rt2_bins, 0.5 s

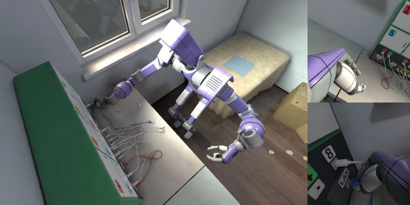R 712 -399 49, 75 -9 -65, -11 -99 1, 2, tips 14 34 125, 16 58 126, 6 45 64, -11 43 56. L 358 402 163, 42 -73 -54, -86 -50 0, 12, tips 15 -27 124, 15 -66 126, 7 -43 74, -10 -40 66. Base. Camera 674 400 1006, -30 -45 -84, -76 64 -7

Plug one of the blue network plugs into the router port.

0 134 130 128 128 128 128 255 128 128 127 129 128 127 128 128 127 128 128 128 128 128 128 128 128 128 221 128 128 128 128 128 128 128 128 128 128 128 128 128 128 128
